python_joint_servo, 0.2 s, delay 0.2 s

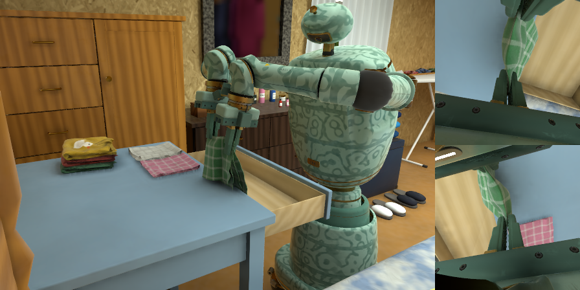R joints 112 8 -83 75 122 -112 13, 601 7 954, 18 8 -98, 98 -1 19, 6. L joints 113 27 -88 90 122 -104 5, 598 99 931, 18 -8 -98, -98 1 -18, 4. Torso joints 192. Base. Camera 1046 801 1204, -48 -82 -30, -86 51 -1
right.servo_j([1.953, 0.148, -1.440, 1.310, 2.133, -1.947, 0.223])
right.gripper.move(0.006)
left.servo_j([1.966, 0.477, -1.538, 1.572, 2.126, -1.816, 0.086])
left.gripper.move(0.004)
torso.move(0.192)
base.move(0.000, 0.000, 0.000)

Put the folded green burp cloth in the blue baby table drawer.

right.servo_j([1.869, 0.138, -1.435, 1.277, 1.891, -1.828, 0.127])
right.gripper.move(0.007)
left.servo_j([1.882, 0.476, -1.521, 1.568, 1.901, -1.704, 0.035])
left.gripper.move(0.001)
